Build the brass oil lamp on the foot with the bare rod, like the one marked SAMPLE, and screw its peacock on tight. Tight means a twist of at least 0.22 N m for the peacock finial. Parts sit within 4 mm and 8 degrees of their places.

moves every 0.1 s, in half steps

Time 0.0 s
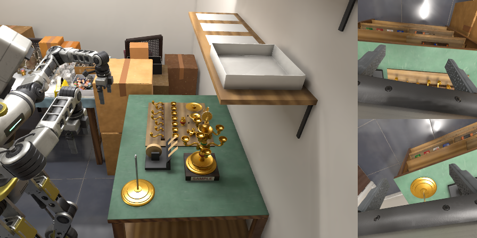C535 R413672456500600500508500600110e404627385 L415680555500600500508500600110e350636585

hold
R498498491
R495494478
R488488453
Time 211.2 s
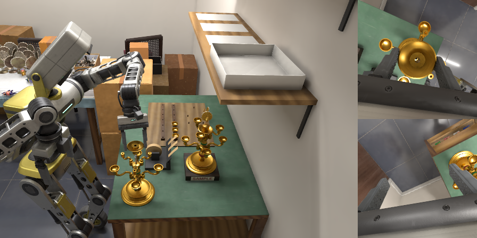C535 R417651401500600500521500598110e363630366 L469669446511591459403501476065e457622541

L500510500
L500510500
L500508500
L500508500
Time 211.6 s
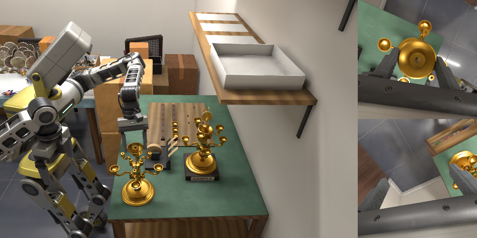C535 R417651401500600500521500598110e363630366 L469671446511591459403501476065e457623541

L500508500500500502500
L500510500
L500510500
L500510500
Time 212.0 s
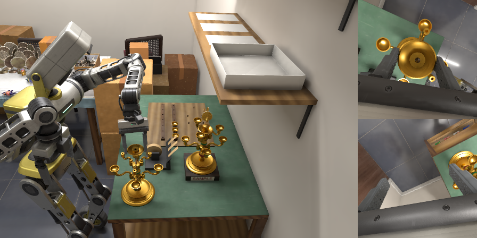C535 R417651401500600500521500598110e363630366 L469674446510591459403500476065e458624541

L500506500
L500506500
hold
hold
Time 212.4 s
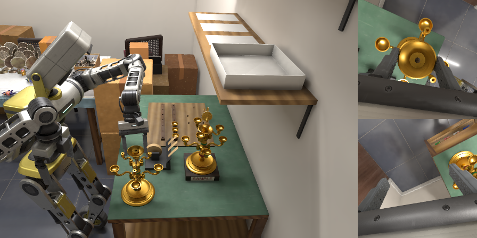C535 R417651401500600500521500598110e363630366 L469675446510591459403500476065e458624541

hold
L500508500
L500518500
L500532500
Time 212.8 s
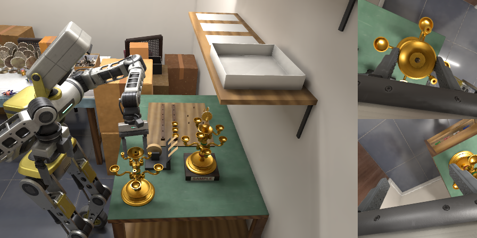C535 R417651401500600500521500598110e363630366 L469678446510591459403500476065e458625541

L500538500
L500532500
L500518500
L500510500
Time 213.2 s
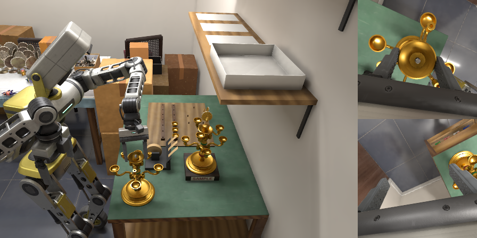C535 R417651401500600500521500598110e363630366 L469684446510591459403500476064e459628541

hold
hold
hold
L500500500500500500513
hold
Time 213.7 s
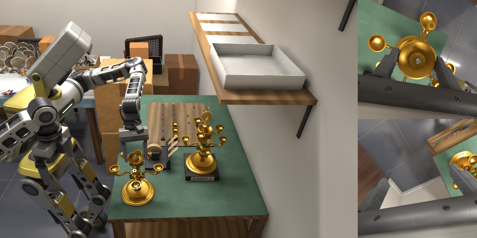C535 R417651401500600500521500598110e363630366 L469684446510591459403500476077e459628541

hold
L500500500
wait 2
L499488506
L500476514
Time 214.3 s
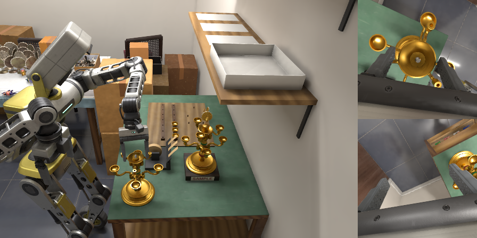C535 R417651401500600500521500598110e363630366 L469683447510591459403500476077e459628541

L502464537
L506464560500500500475
L516478584500502500500
L524502597502504500500e491506592
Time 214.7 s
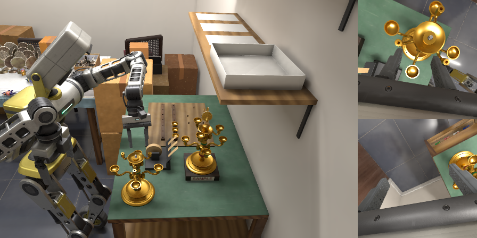C535 R417651401500600500521500598110e363630366 L471677461510591459403500477052e458626553

L529516602502504500500
L532520601502504500500
L532524601502506500500
L532526601502506500500
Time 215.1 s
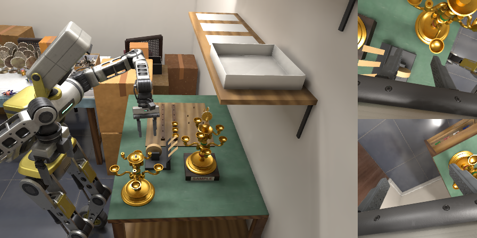C535 R417651401500600500521500598110e363630366 L478681483508591459402500481052e455631573

L532528601502504500500
L532530599502504500500
L532530599502506500500e463524565
L532530599502506500500
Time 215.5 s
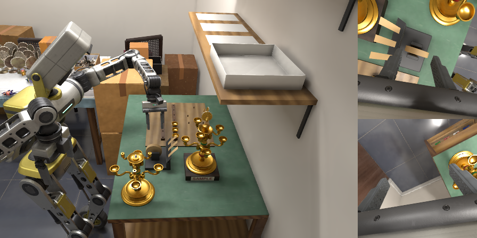C535 R417651401500600500521500598110e363630366 L484687502507591460401500484052e448638589

L534530597502504500500
L532534597504504501500
L532536597504506501500
L532536597502506500500
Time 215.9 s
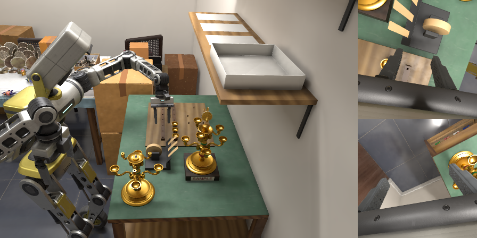C535 R417651401500600500521500598110e363630366 L492695526505592461401500488052e441644599

L532538597502506500500
L533540595
L533540593502504500500e483514515
L533542593502506500500e486506510
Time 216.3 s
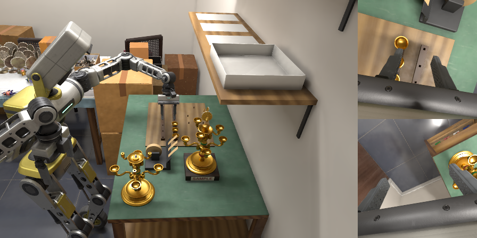C535 R417651401500600500521500598110e363630366 L499703546503592462400500492052e436648604

L533546593502506498500
L533548591502504498500
L529550580
L525552567502502500500
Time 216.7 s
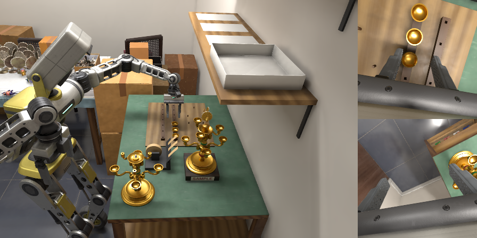C535 R417651401500600500521500598110e364630366 L506714564502593462400500494052e435651604

L516544539
L508534515
L502518500
L500506500
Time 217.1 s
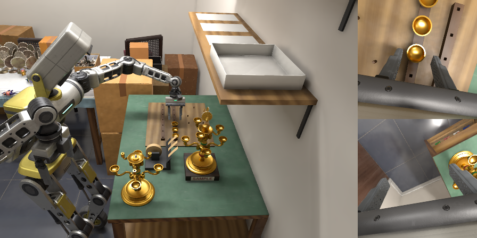C535 R417651401500600500521500598110e364630366 L507720568502593463400500495052e437654602

hold
hold
L502508498
L503518496
L501528492
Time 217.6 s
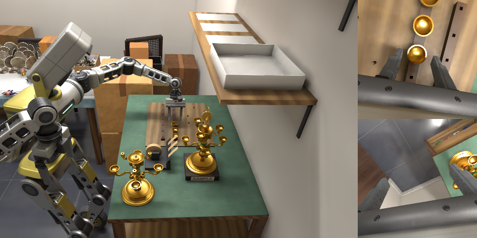C535 R417651401500600500521500598110e364630366 L508722568502593463400500495052e438654602

L501534492
L501530494
L501520496
L500508498
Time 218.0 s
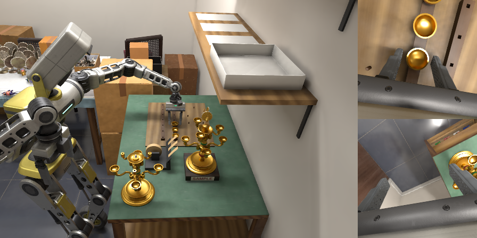C535 R417651401500600500521500598110e364630366 L508728566502593463400500495052e439656601

hold
hold
L500502502498500500460
L500500502498500500460
L500500500500500500460
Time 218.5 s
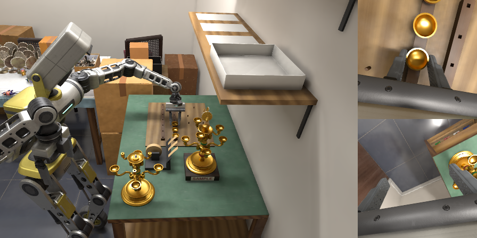C535 R417651401500600500521500598110e364630366 L508728566502592462400500495038e439657601

L500500500500500500490
L500500500500500500490
L500500500500500500490
hold
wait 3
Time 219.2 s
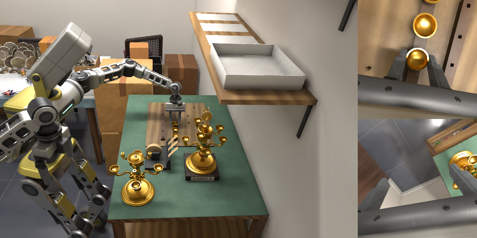C535 R417651401500600500521500598110e364630366 L508728566502593462400500495037e439657601

L500488500
L498472498
L496454487
L491440472
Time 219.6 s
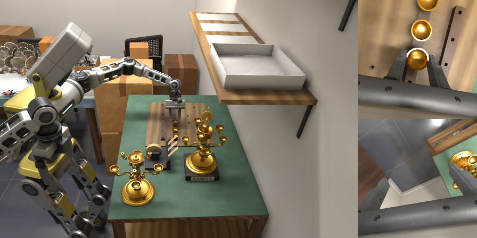C535 R417651401500600500521500598110e364630366 L507721565502593462400500495037e438655602

L483432446500502500500
L476432423502504500500e498468500
L472436410502506500500
L471440406500508502500
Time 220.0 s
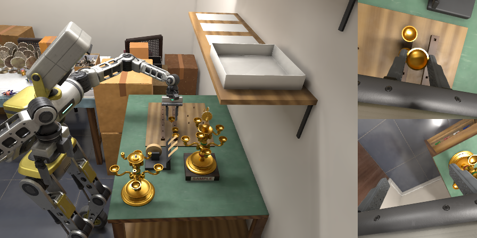C535 R417651401500600500521500598110e363630366 L502707548501593463400500498037e437649602

L469446406500510502500
L472446404500510500500
L470448402500508500500
L470450402500508502500
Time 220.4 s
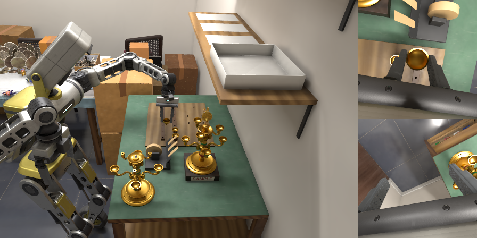C535 R417651401500600500521500598110e363630366 L495696527498593464400500505037e442645597

L470450402502508502500e534466455
L470452402502508500500
L470454402500508500500
L468456401500508500500
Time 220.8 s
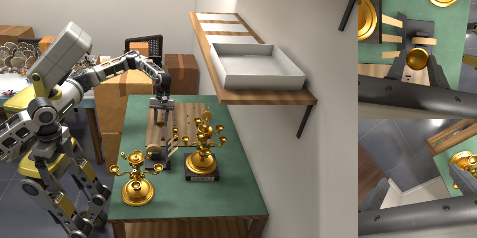C535 R417651401500600500521500598110e363630366 L489686506495594465401499511037e450638586

L468456401500508500500
L468456399500510500500
L471458398500508500500e525466421
L471462398502508500500e520466416
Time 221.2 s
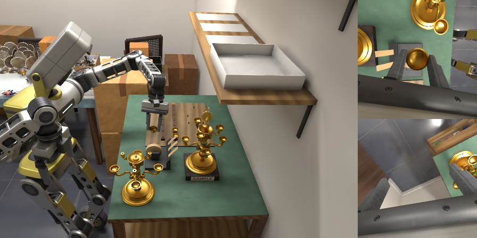C535 R417651401500600500521500598110e363630366 L482677484493594466401499517037e456632571

L469464397500508500500e517470412
L469466397500508500500
L469468397500508500500
L467474395500508500500
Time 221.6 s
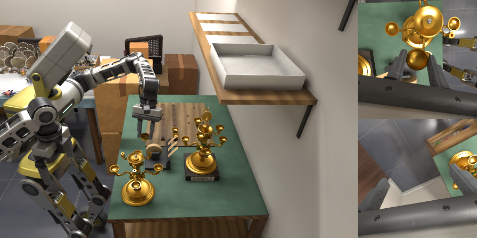C535 R417651401500600500521500598110e363630366 L475670462491594468403498523037e459626551

L467482393500508500500
L467490395500506500500
L469512406500504500500
L475532421500504500500
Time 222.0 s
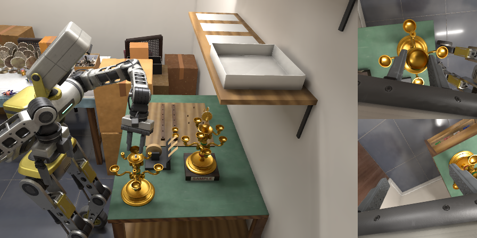C535 R417651401500600500521500598110e363630366 L468670441489594469404498527037e457626529

L486538453
L497534481
L500520498
hold
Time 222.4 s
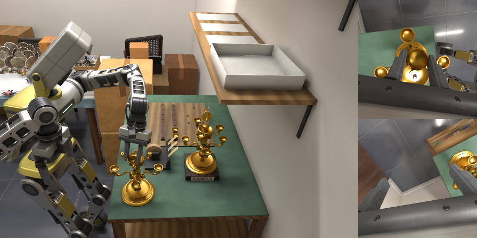C535 R417651401500600500521500598110e363630366 L467676436489594469404498528037e456629523

hold
hold
L502500498
L503502492
L504502490
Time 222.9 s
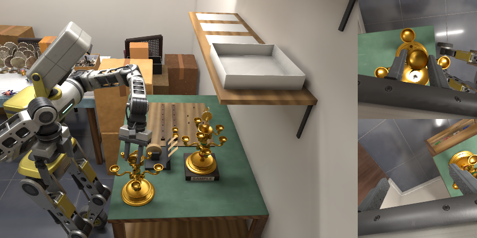C535 R417651401500600500521500598110e363630366 L467676436489594469404498528037e456629523

L504502490
L504502490
L504502490
L506502491
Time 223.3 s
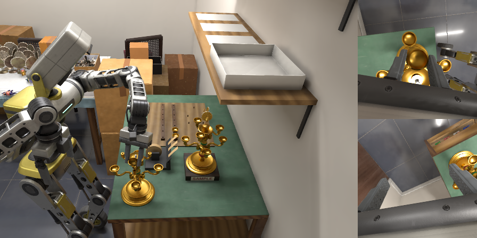C535 R417651401500600500521500598110e363630366 L468676433489594469404498528037e456630520

L506504491
L504504490
L504504490500500498500
L503504492
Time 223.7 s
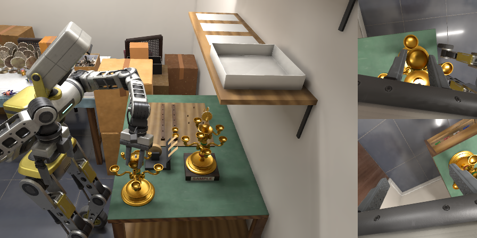C535 R417651401500600500521500598110e363630366 L469677432489594469404498528037e455631518

L503508494
L502510498
L500510500
L500510502
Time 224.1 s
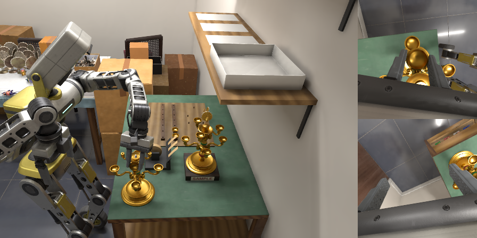C535 R417651401500600500521500598110e363630366 L469679431490594469404499528037e455632517

L500510502
L500510500
L500508500
hold
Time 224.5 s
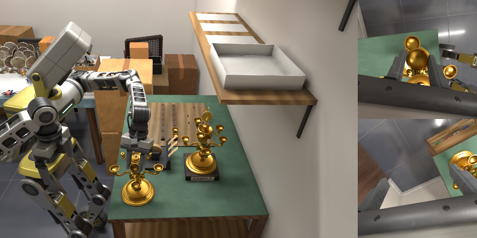C535 R417651401500600500521500598110e363630366 L469681431490594469404499528037e455633517

hold
hold
L500500500500500500513
hold
hold
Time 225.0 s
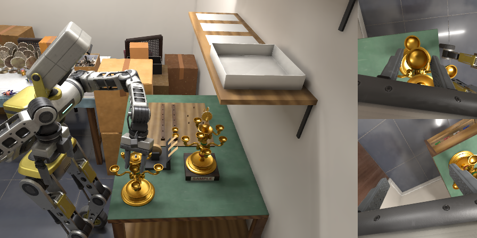C535 R417651401500600500521500598110e363630366 L469681431490594469404499528050e455633517

hold
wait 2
L501488504
L504474513
L511456532
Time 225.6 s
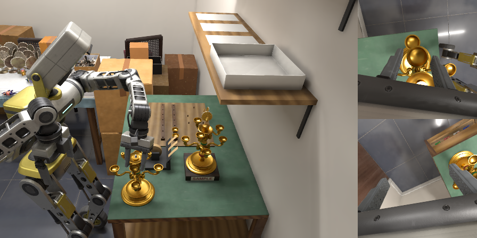C535 R417651401500600500521500598110e363630366 L469679432490594469404499528050e455632518

L518448552e504466547
L526456575498500500500
L531474590
L534490599
